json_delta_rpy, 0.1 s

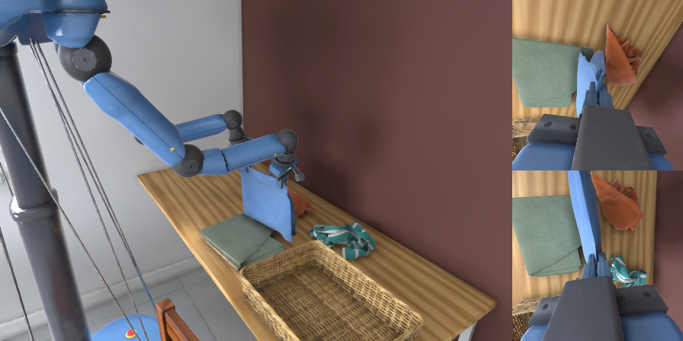R 657 -189 254, 20 42 -89, 94 18 30, 7. L 618 8 251, 29 6 -95, 94 18 30, 8. Base. Camera 12 -1162 805, 45 80 -39, 87 -49 0

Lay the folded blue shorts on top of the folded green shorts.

{"right": {"position": {"x": -6.4, "y": -1.0, "z": -6.2}, "rotation": {"roll": 0.3, "pitch": -0.7, "yaw": -0.2}, "grip": 0.05}, "left": {"position": {"x": -6.7, "y": -1.5, "z": -5.3}, "rotation": {"roll": 0.1, "pitch": -0.3, "yaw": -0.1}, "grip": 0.05}}
